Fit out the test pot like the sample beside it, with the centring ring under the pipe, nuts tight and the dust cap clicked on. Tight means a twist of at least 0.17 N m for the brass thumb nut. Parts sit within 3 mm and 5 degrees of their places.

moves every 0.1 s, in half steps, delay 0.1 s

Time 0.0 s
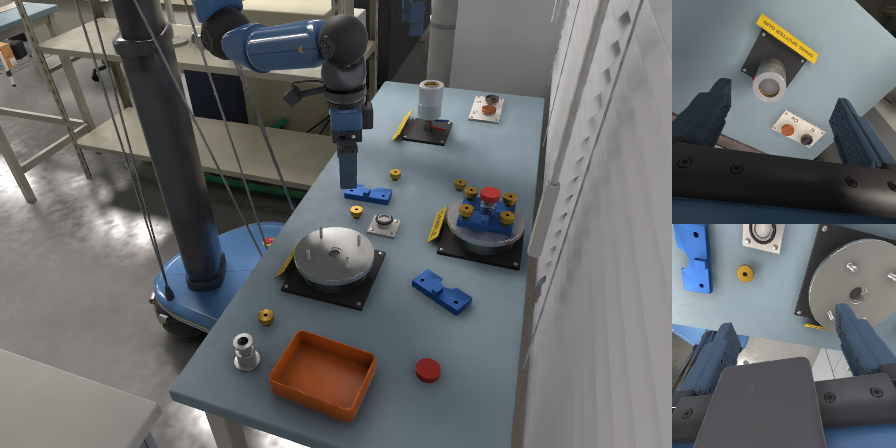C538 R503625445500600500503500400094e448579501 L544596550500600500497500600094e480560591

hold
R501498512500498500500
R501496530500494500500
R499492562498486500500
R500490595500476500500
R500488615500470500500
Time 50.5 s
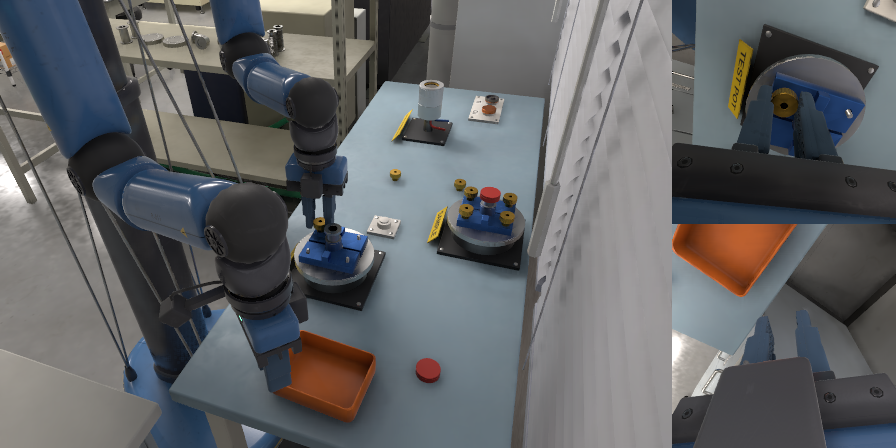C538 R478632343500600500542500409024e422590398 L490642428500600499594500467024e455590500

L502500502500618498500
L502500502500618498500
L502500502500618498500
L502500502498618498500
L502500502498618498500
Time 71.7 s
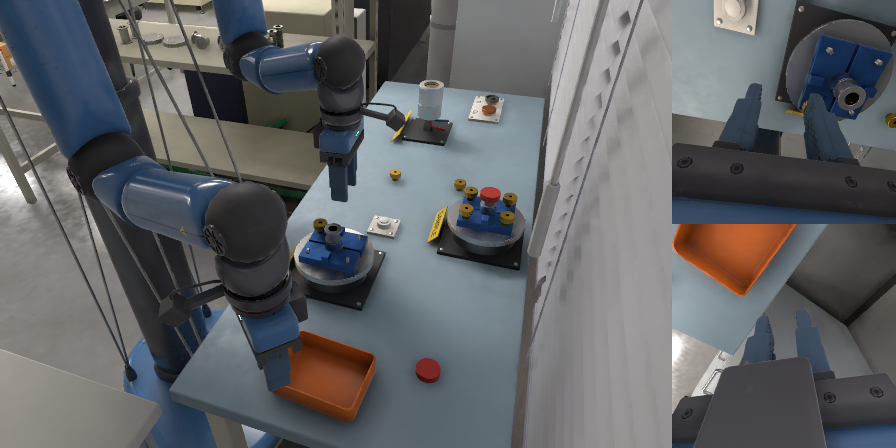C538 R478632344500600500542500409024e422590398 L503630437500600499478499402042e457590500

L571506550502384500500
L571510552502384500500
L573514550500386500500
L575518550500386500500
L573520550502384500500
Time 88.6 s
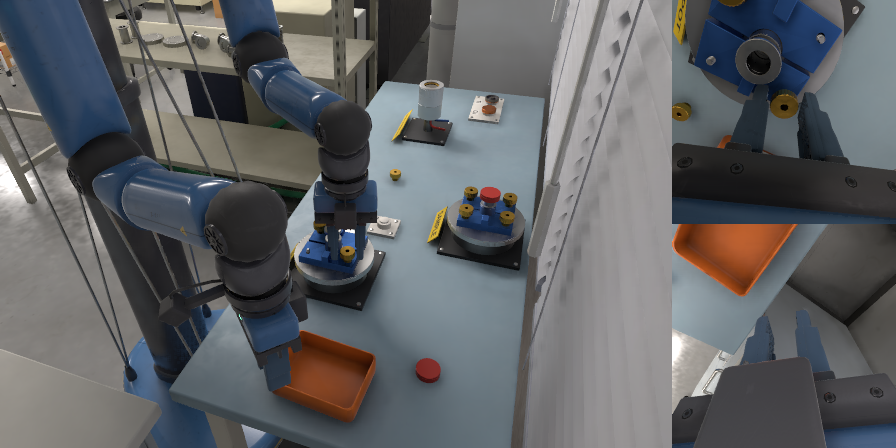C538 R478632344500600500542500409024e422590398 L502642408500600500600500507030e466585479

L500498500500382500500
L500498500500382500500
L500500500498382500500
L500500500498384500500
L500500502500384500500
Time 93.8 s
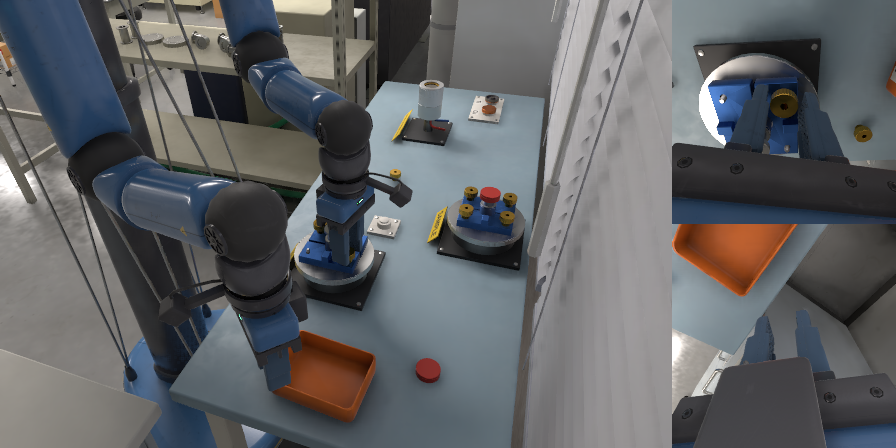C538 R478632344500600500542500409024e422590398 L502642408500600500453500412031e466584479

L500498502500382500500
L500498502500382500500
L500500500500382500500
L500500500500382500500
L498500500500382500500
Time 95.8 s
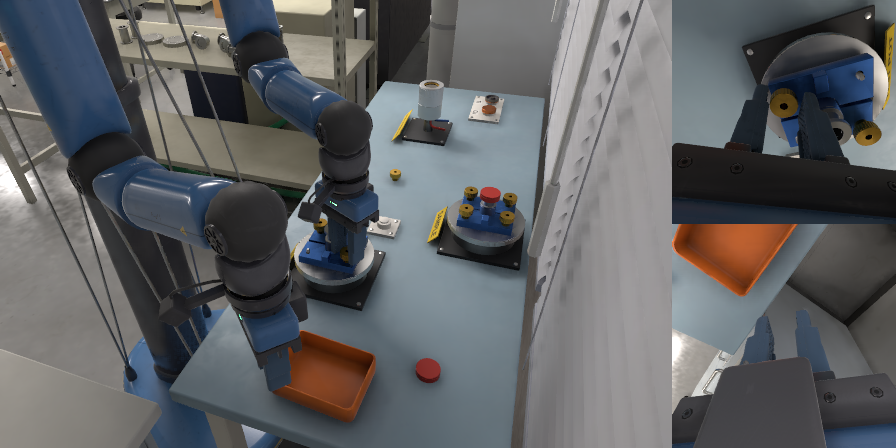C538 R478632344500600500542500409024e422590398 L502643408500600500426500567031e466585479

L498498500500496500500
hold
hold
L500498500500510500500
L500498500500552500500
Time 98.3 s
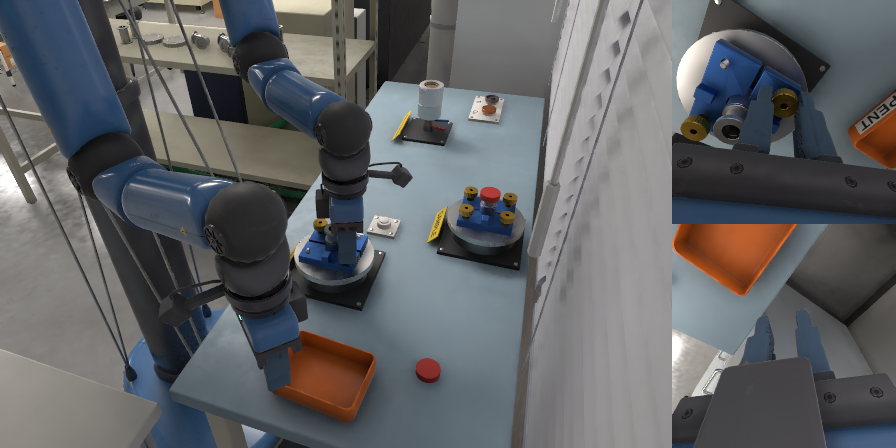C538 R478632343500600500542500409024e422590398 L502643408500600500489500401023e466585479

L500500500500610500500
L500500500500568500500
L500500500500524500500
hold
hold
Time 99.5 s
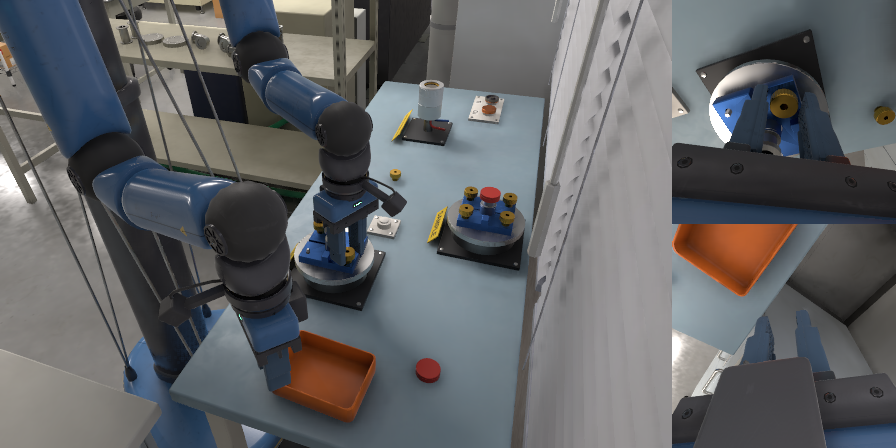C538 R478632343500600500542500409024e422590398 L502643408500600500424500435031e466585479

L500498500500450500500
L500500500500406500500
L500500502500388500500
L500500502500384500500
L500500500500382500500
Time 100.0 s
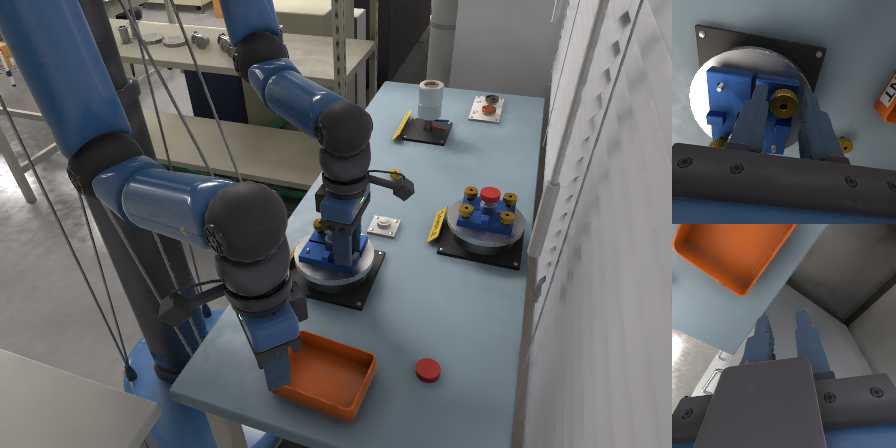C538 R478632344500600500542500409024e422590398 L502643408500600500473500404031e466585479

L500498500500382500500
L500498500500384500500
L498500500500384500500
L498500500500382500500
L500500500500382500500
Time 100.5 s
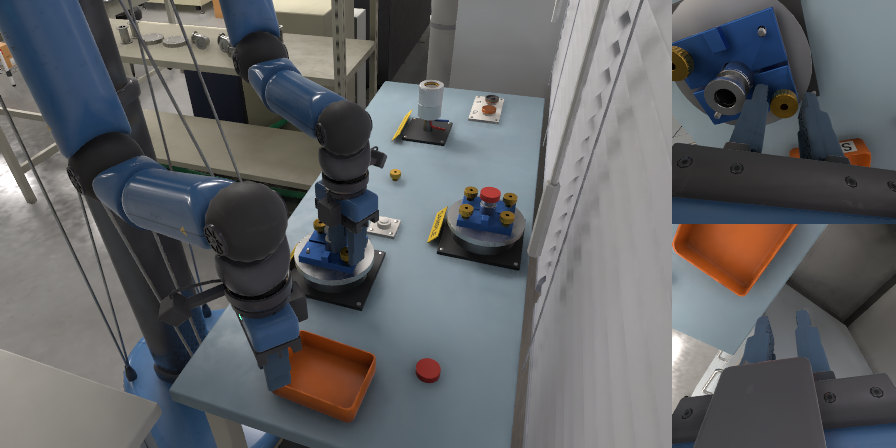C538 R478632344500600500542500409024e422590398 L502643408500600500574500433031e465585480

L500500500500384500500
L500498500500384500500
L500498500500382502500
L500500500500382502500
L500500500500382500500
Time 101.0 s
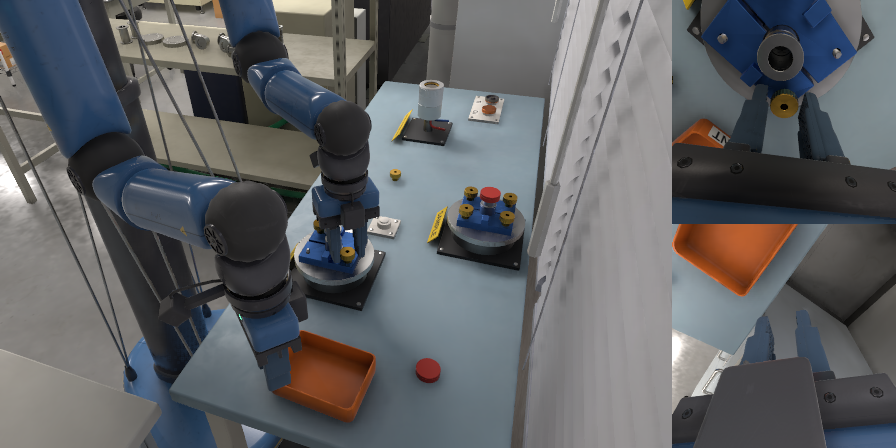C538 R478632344500600500542500409024e422590398 L502643408500600500593500538031e466585479

L500500500500384500500
L500500500500384500500
L500500502500384500500
L500498500500384500500
L500500500500382500500
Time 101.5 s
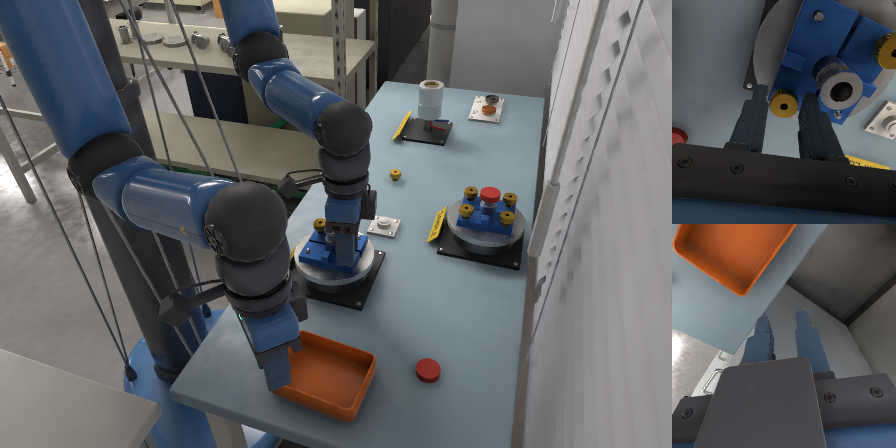C538 R478632344500600500542500409024e422590398 L502643408500600500507500600031e466585479

L500500500500382500500
L498500502500382500500
L500498500498384500500
L500498500498384500500
L500500500500382500500
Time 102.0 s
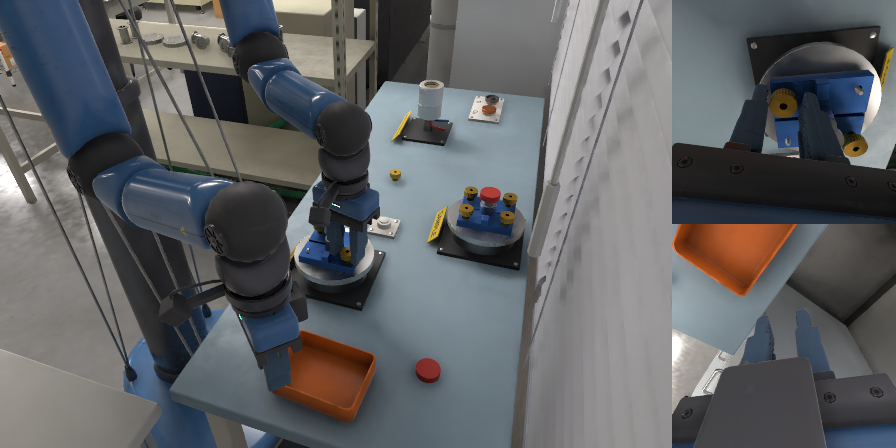C538 R478632344500600500542500409024e422590398 L502643408500600500414500550031e465585479

L500500500500390500469
L500500500500434500500
L500500500500478500500
L500498500500496500500
L500498500
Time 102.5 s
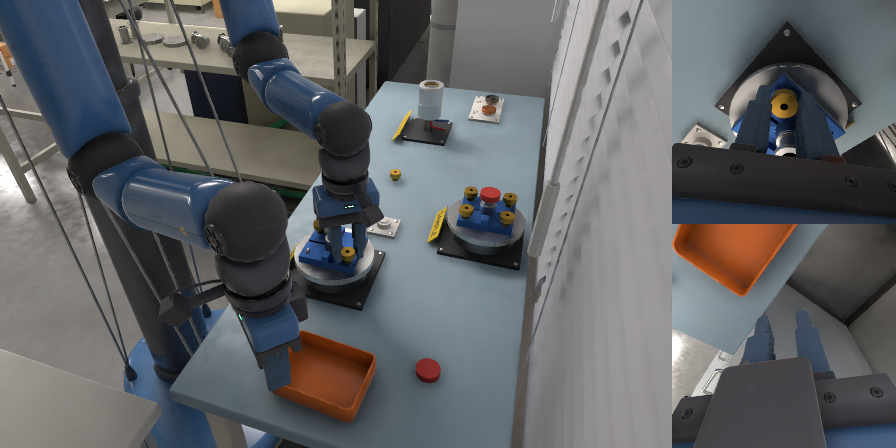C538 R478632344500600500542500409024e422590398 L502643408500600500402500478024e465585479

hold
L500498500500508500500
L500498500500550500500
L500498500500592500500
L500498500500610500500
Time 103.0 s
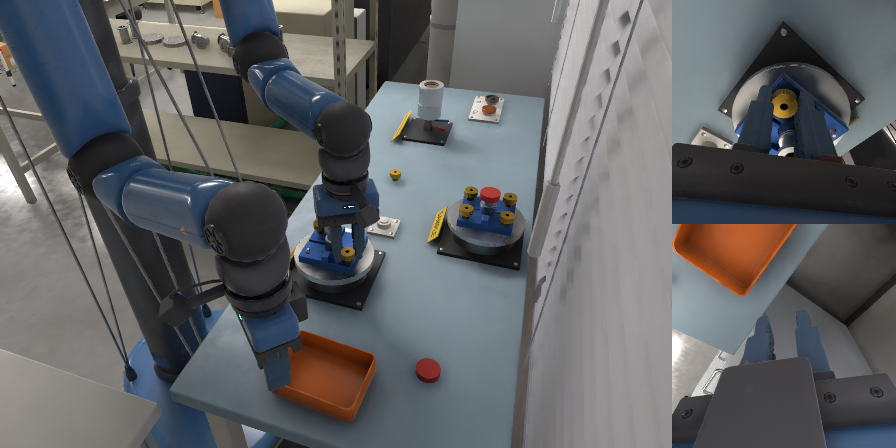C538 R478632344500600500542500409024e422590398 L502643408500600500400500494023e466585479

L500498500500614500500
L500498500500616500500
L500498500500614500500
L500498500500614500500
L500498500500616500500
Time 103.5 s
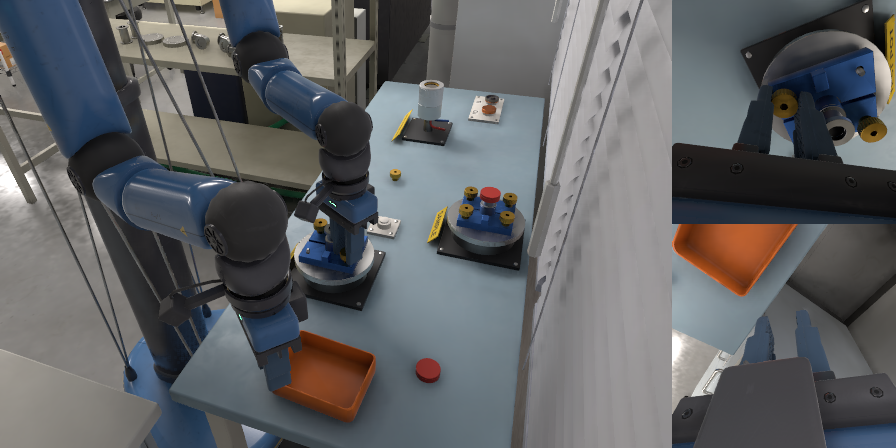C538 R478632344500600500542500409024e422590398 L502643408500600500447500585023e466585479

L500498500500616500500
L500498500500616500500
L500498500500614500500
L500498502500614500500
L500498502500616500500
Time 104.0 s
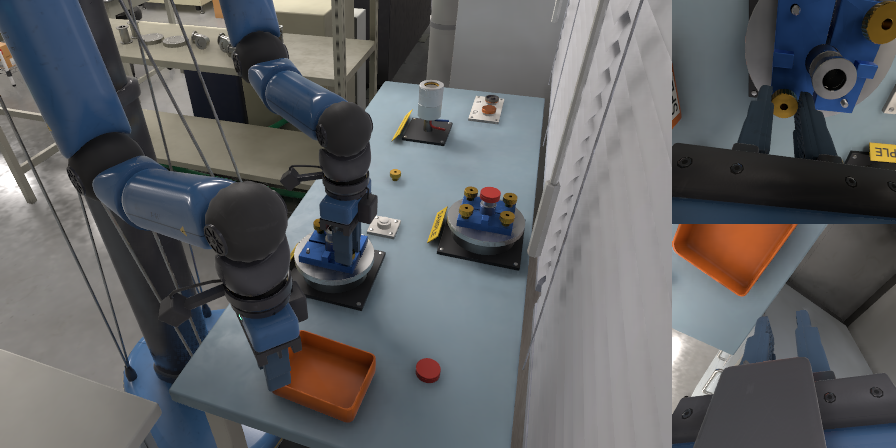C538 R478632343500600500542500409024e422590398 L502643408500600500551500586023e466584479

L500498502500616500500
L500498502500614500500
L500498502498614500500
L500498502498616500500
L500498502500614498500
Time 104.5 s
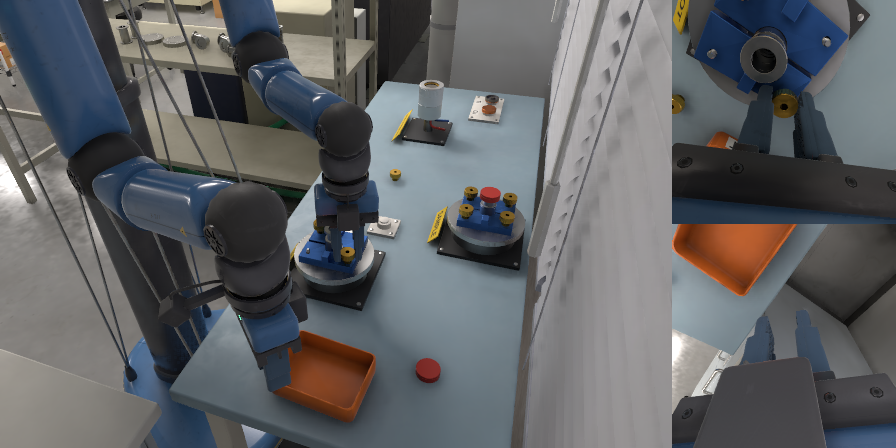C538 R478632343500600500542500409024e422590398 L502643408500600500600500494023e466585479

L500500502500614498500
L500500502500616498500
L500500502500616498500
L500500502500614498500
L500500500500614500500
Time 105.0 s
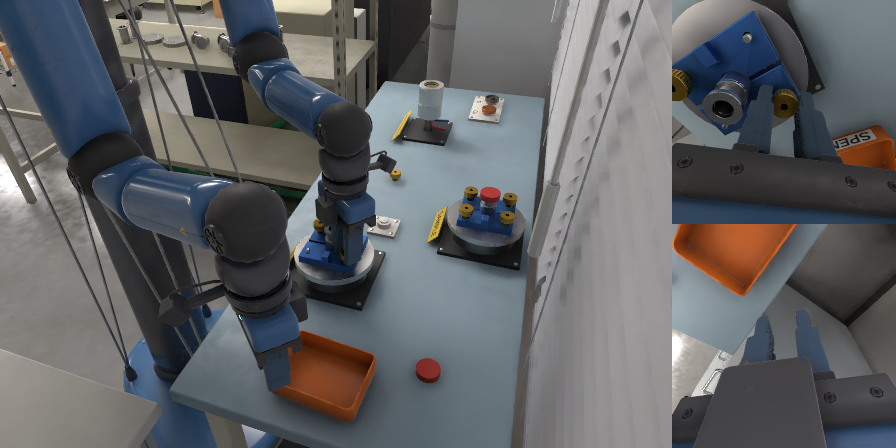C538 R478632343500600500542500409024e422590398 L502643408500600500540500409023e465585480

L498500500500618500500
L500500502500618500500
L500500502500610500500
L500500502500568500500
L500500502500526500500
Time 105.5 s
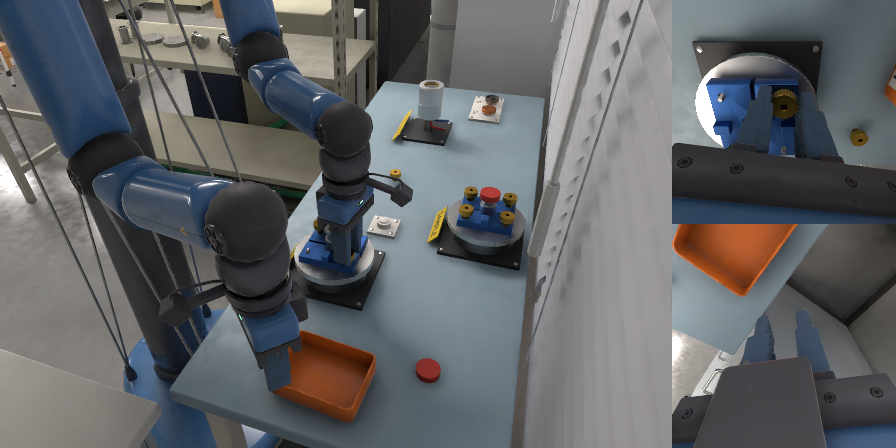C538 R478632343500600500542500409024e422590398 L502643408500600500440500420025e466585479

hold
hold
L500498500500512500500
L500498500500522500500
L500498500500516500500
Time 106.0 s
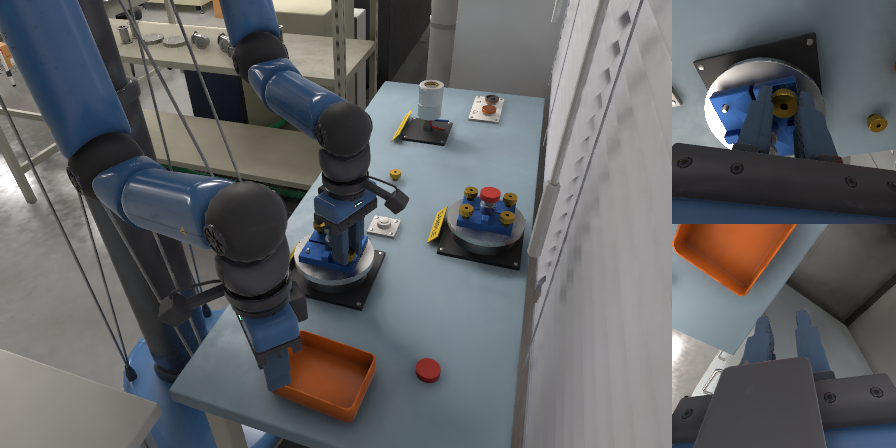C538 R478632343500600500542500409024e422590398 L502643408500600500429500430023e466585479

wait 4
L500496500
hold
hold
L500496500500500498510
L500496500500500498508
hold
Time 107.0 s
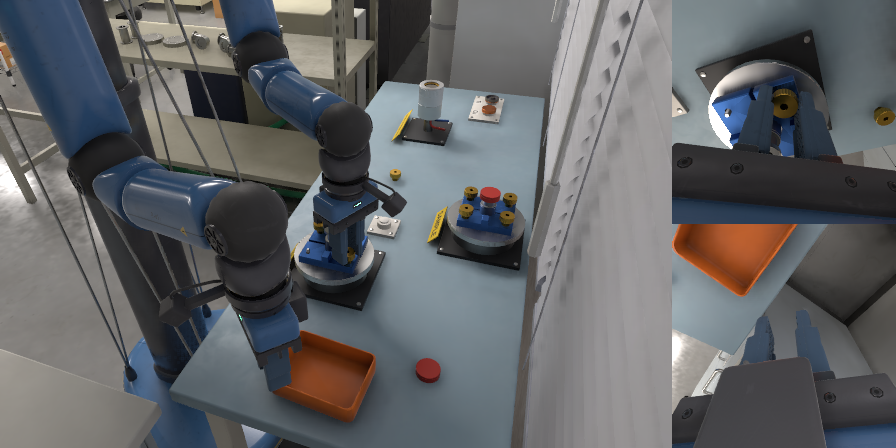C538 R478632343500600500542500409024e422590398 L502643408500600500424500435023e465585479

hold
L498496502500500500500
hold
R500500500 L500492500
L500478500
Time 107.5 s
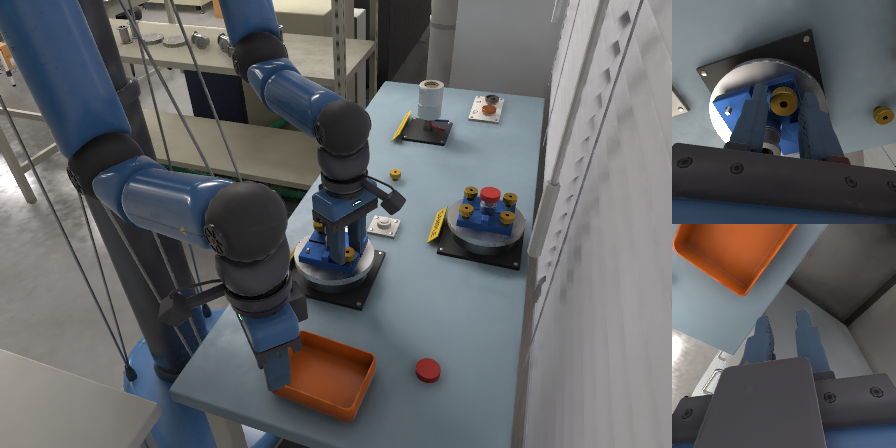C538 R478632344500600500542500409024e422590398 L501642408500600500424500435031e465585480

L505458513500488500511
L510442533500466500500
R500498500 L520446554500440500500
L526466573500414502500
L527486581500398502500
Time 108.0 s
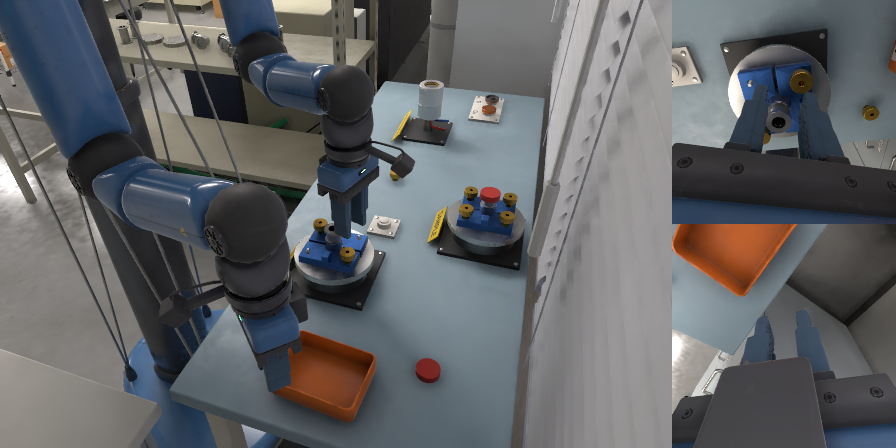C538 R478632343500600500542500409024e422590398 L504631415501600500443500418031e465586484

L527498581502392500500
L529504582502392500500
L528510579500392500500
R500500500 L526514577500392500500
L526514575502394500500
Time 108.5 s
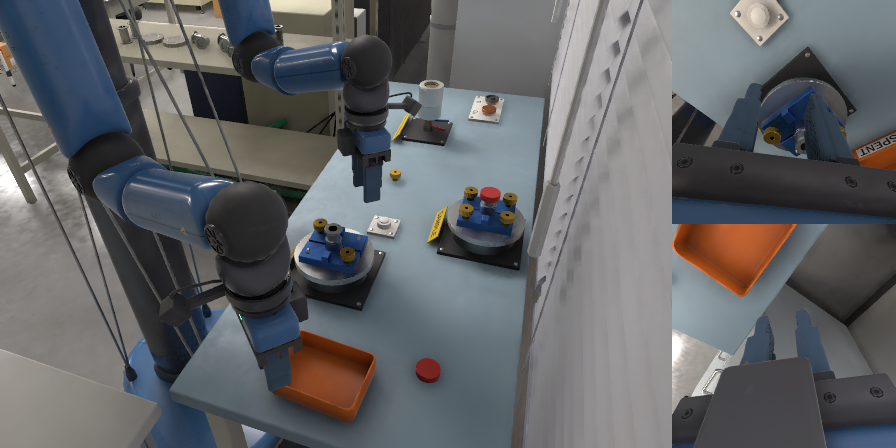C538 R478632343500600500542500409024e422590398 L512630437500600499540499408042e461589497

L528516575502394500500
L528518575500392500500
L526520573500392500500
L524522573502392500500
L525522571502392500500
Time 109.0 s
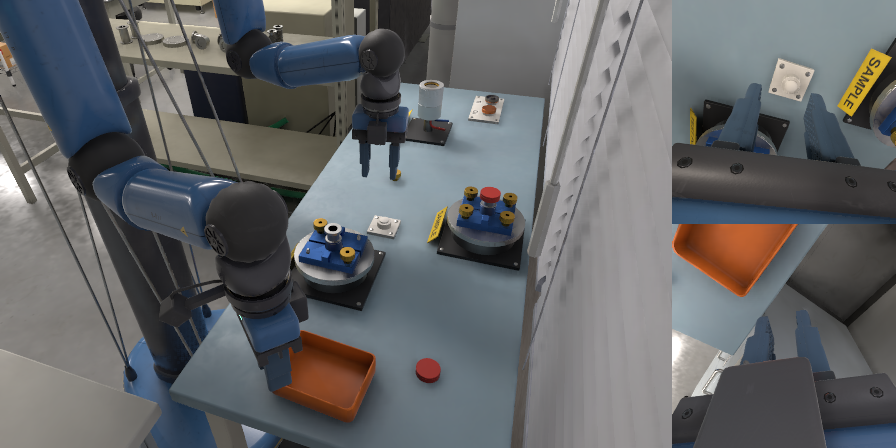C538 R478632343500600500542500409024e422590398 L519635458500600499599500487042e456591505

L525524571500392500500
L527524571500394500500
L527526569500394500500
L525528571502398500500
L526530575502408500500
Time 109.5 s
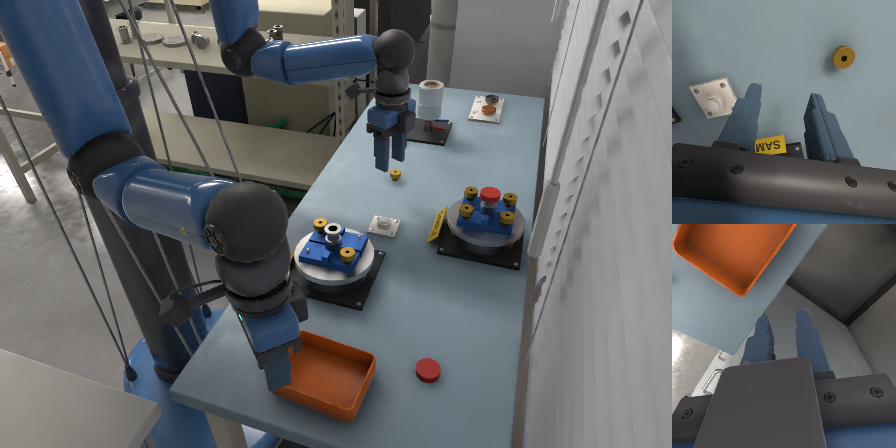C538 R478632343500600500542500409024e422590398 L527642477500600499563501578042e453591508

L523528567500430500500
L517522546500460498500
L509512525502482498500
L503504510
hold
